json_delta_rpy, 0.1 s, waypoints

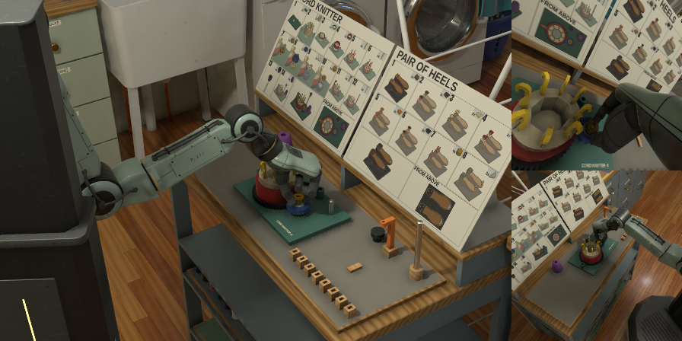R 296 -503 74, 0 0 -100, 15 -99 0, 7, tips 14 37 148, 21 73 150, 8 54 76, -13 50 68. Base. Camera -1245 -461 1202, 83 3 -56, 0 -100 -5

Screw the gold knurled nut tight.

{"arm": {"position": {"x": 3.1, "y": 1.4, "z": 0.9}, "rotation": {"roll": -0.4, "pitch": 0.2, "yaw": -9.0}, "grip": 0.00, "thumb": {"thumb_x": 11.0, "thumb_y": 17.0, "thumb_z": -5.0}, "index": {"index_x": 2.0, "index_y": -15.0, "index_z": -5.0}, "middle": {"middle_x": 0.0, "middle_y": 0.0, "middle_z": 0.1}, "ring": {"ring_x": 0.0, "ring_y": 1.8, "ring_z": -0.6}}, "base": {"forward": -0.1, "left": 0.0, "turn_left": 0.0}}
